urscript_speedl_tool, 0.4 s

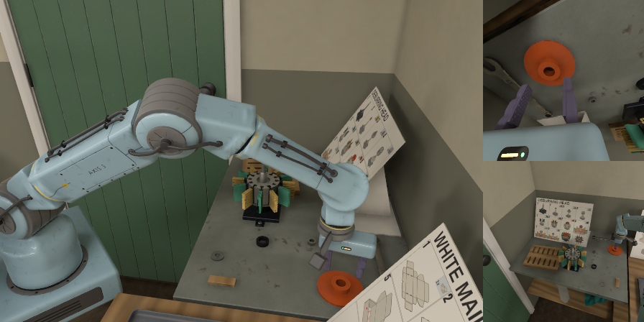R 178 545 555, 0 100 1, -94 0 33, 53. Camera 606, -1 47 88, 100 1 0

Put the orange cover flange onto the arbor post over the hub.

speedl(in_tool([0.004, -0.002, 0.040, 0.00, 0.01, 0.02]), a=5)
rq_move(69)
